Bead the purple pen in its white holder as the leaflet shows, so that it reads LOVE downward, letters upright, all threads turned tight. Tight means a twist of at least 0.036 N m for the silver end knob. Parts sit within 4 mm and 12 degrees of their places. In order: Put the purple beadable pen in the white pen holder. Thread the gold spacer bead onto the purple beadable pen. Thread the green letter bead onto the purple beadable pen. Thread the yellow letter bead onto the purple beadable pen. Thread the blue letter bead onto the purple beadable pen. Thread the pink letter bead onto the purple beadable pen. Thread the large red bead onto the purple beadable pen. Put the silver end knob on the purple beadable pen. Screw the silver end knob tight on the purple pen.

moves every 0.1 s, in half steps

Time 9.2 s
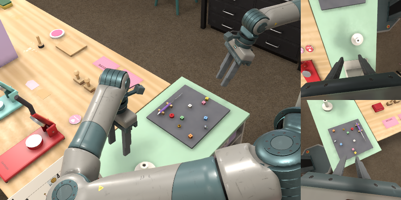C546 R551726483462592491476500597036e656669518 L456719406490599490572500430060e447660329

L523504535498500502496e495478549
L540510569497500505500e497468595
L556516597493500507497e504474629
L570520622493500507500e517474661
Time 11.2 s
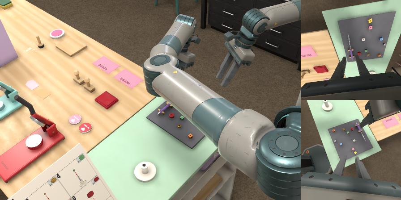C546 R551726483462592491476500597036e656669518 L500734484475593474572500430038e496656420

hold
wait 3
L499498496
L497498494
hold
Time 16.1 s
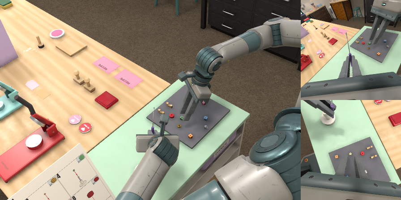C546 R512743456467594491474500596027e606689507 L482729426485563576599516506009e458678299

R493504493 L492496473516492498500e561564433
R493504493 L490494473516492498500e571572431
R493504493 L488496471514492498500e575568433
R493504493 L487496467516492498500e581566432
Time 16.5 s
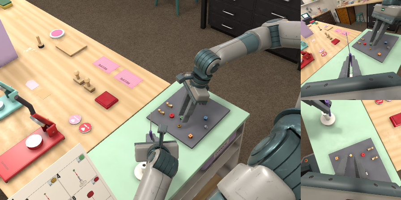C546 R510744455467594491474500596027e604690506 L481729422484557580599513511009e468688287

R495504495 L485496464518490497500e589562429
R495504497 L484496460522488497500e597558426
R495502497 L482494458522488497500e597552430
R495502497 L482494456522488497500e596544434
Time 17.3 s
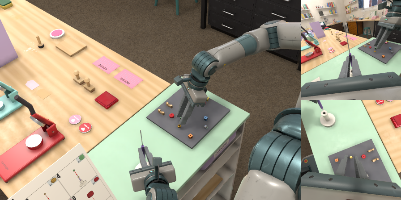C546 R509745454467594491474500596027e602691505 L474729408476537590597502525009e498702264

L493516477510494499500e556524484
L497510490504496499500e528516496
Le510508501
hold
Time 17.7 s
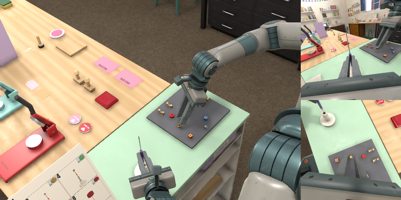C546 R509745454467594491474500596027e602691505 L473731406474535590596501527009e506705262

hold
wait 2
L504498501
L505498503
R502498502 L507498505
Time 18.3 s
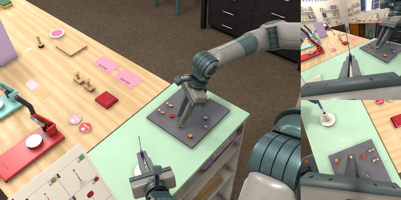C546 R509745454467594491474500596027e602691505 L473731406474535590596501527009e506705262

hold
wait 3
L502498500
L502500500
L502504500e506508503
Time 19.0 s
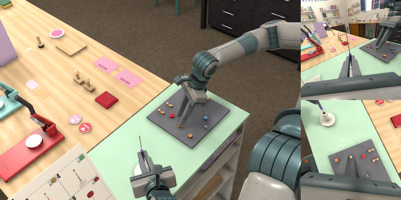C546 R509745454467594491474500596027e602691505 L474731407474535590596501527009e506706263

L502508500e513512504
L502510500e517516506
R504498499 L502510500e515514506
L502510500e515514506
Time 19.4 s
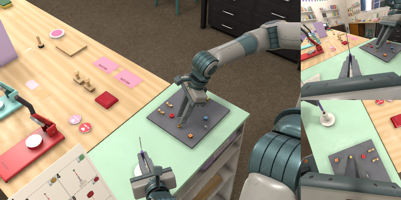C546 R509745454467594491474500596027e602691505 L473733407474535590596501527009e509708263

L502510500e515514506
L502512500e515514506
L502512500e515514506
L502514500e515516506
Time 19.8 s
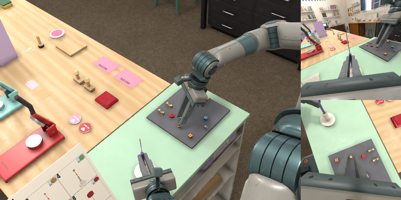C546 R509745454467594491474500596027e602691505 L473735407474535590596501527009e511710264

L502514500e515514506
L502514500e515514506
L502512500e515514506
L502512500e515514508
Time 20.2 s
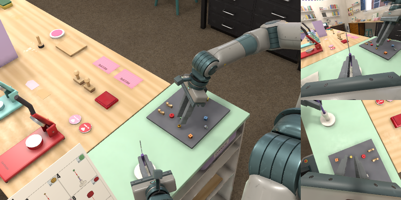C546 R509745454467594491474500596027e602691505 L473737407474535590596501527009e514712264

L502512500e515514506
L502512500e515512506
L504514499e515512508
L504514499e515512508
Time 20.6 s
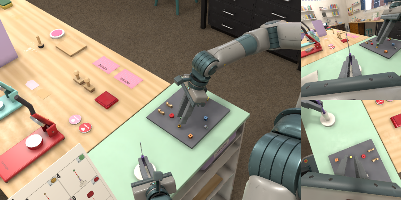C546 R509745454467594491474500596027e602691505 L473740407474535590596501527009e517714265

L502512500e515512508
L502512500e513512508
L502510500e513512508
L502508500e513512508
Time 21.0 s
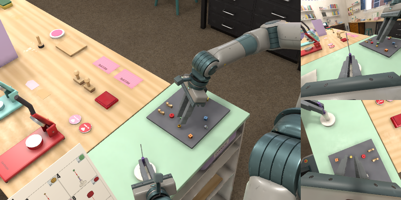C546 R509745454467594491474500596027e602691505 L473742407474535590596501527009e519716266

L502504500e513512508
L502502500
hold
hold
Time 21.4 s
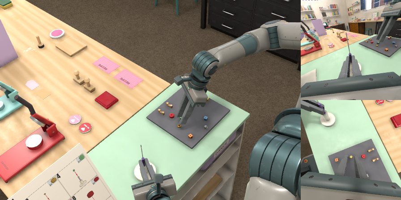C546 R509745454467594491474500596027e602691505 L473743407474535590596501527009e521717267

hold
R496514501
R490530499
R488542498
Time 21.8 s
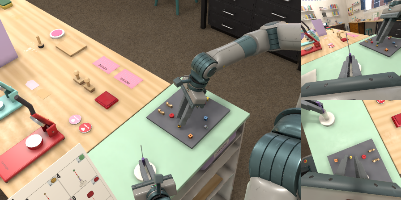C546 R508748454467594491474500596027e602691504 L473743407474535590596501527009e521717267

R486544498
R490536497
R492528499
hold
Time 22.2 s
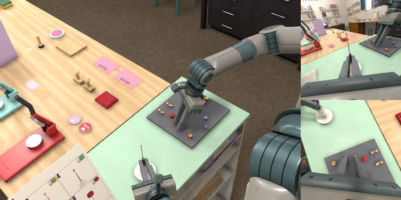C546 R506754454467594491474500596027e601694502 L473743407474535590596501527009e521717267

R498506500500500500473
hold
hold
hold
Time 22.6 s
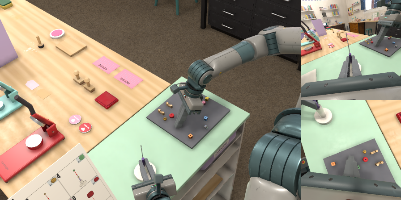C546 R506755454468594491474500596000e601695502 L473743407474535590596501527009e521717267

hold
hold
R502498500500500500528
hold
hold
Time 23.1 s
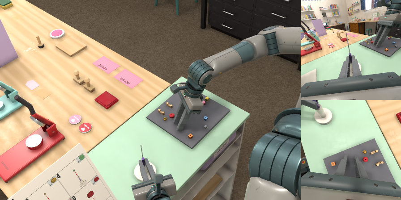C546 R506755454468594491474500596028e601695502 L473743407474535590596501527009e521717267

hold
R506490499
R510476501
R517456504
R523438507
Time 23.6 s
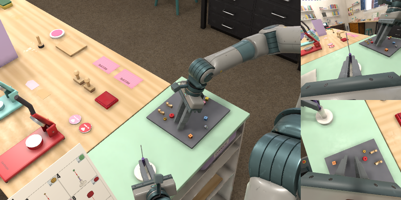C546 R507752454468594491474500596028e602694503 L473743407474535590596501527009e521717267

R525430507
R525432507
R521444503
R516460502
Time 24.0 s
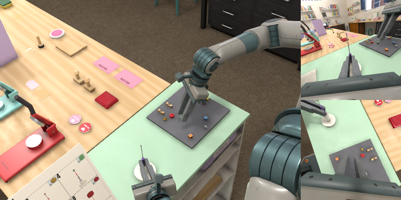C546 R510741455467594491474500596028e603689506 L473743407474535590596501527009e521717267

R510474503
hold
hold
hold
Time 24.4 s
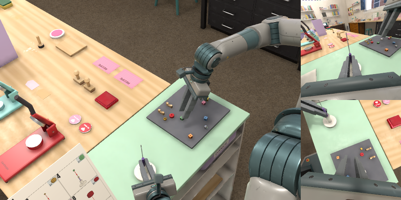C546 R511738455468594491474500596028e603687507 L473743407474535590596501527009e521717267

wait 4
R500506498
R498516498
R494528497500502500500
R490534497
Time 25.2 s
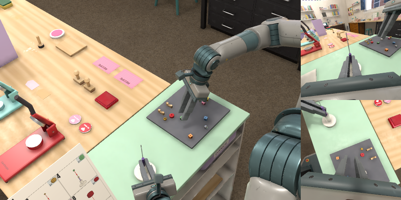C546 R510741455468594491474501597028e603688507 L473743407474535590596501527009e521717267

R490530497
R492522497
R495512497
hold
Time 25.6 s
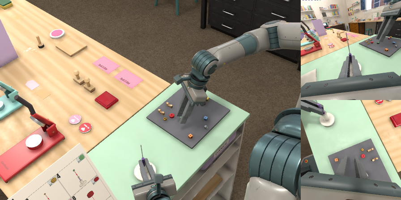C546 R509745455468594491475500597028e602691505 L473743407474535590596501527009e521717267

hold
R502500500
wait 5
R497492506500492502500
R488488514500482502500
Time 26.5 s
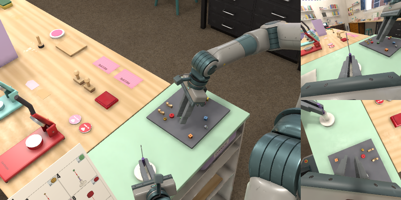C546 R509745455468594491474500596028e602691505 L473743407474535590596501527009e521717267

R475482526500466502500
R466480533498454502500
R459482538498446502500
R455488539499446504500
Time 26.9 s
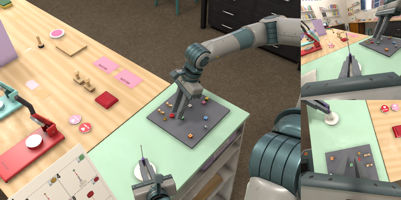C546 R504743459470594484453500588028e600685507 L473743407474535590596501527009e521717267

R454500533499452504500
R459510524499460504500
R468516517500472502500
R477516509500484502500
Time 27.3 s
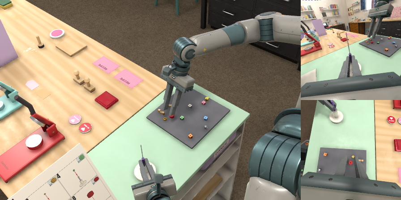C546 R497744464473593476433500574028e596682507 L473743407474535590596501527009e521717267

hold
R496506501
hold
R502500500500500500500
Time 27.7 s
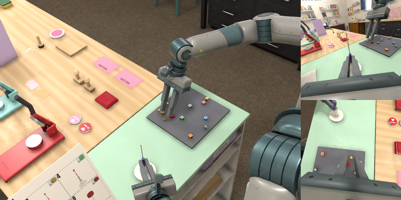C546 R495745464474593475431500572028e594683506 L473743407474535590596501527009e521717267

hold
hold
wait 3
R503490504500492500500
R505482507500484500500
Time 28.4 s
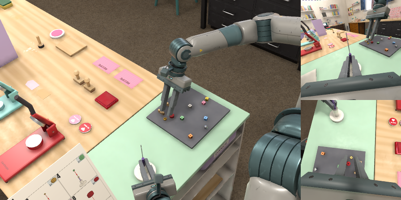C546 R495745465474593474430500571028e594683506 L473743407474535590596501527009e521717267

R504478512500474500500
R504478514500468500500
R501492510500468500500
R498506502500470500500
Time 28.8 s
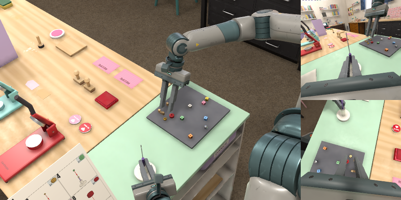C546 R495742467479593471419500558028e592680507 L473743407474535590596501527009e521717267

R498516498500480500500
R497516496500488500500
R499512496
hold
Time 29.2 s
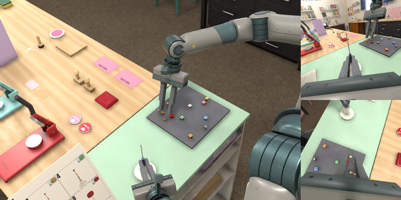C546 R495745466481593469415500552028e590680506 L473743407474535590596501527009e521717267

hold
hold
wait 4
R499512496
R497528490
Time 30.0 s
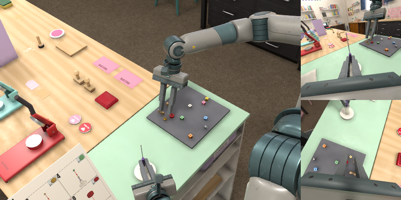C546 R494746466481593469415500552028e590680505 L473743407474535590596501527009e521717267

R494542485
R492544483
R492536485
R497526490
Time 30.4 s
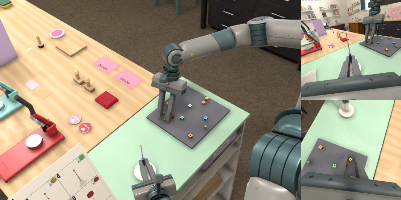C546 R493753463481593469415500552028e588684503 L473743407474535590596501527009e521717267

R499516494
R502508498500500502472
hold
hold
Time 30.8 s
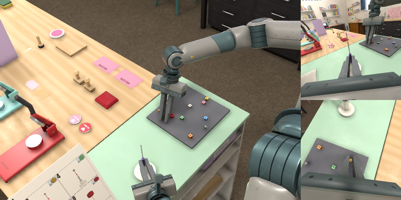C546 R493755463481593469415500552013e588685502 L473743407474534590596501527009e521717267

hold
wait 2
R502478498
R501456494
R497424476500504500500
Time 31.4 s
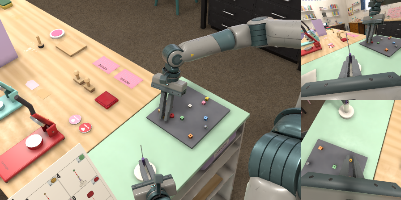C546 R492751462481593469415499552013e588684503 L473743407474535590596501527009e521717267

R495402452500508500500
R490382427500512500500
R487372409500514500500
R484368399500516498500
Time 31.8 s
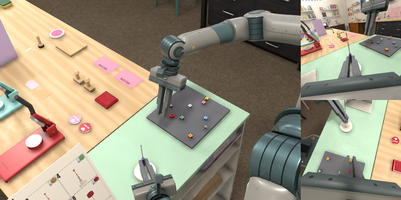C546 R490733451478593471419499558013e584678504 L473743407474534590596501527009e521717267

R483370393498516498500
R482382385498516500500
R479398376498516500500
R476430372500514500500
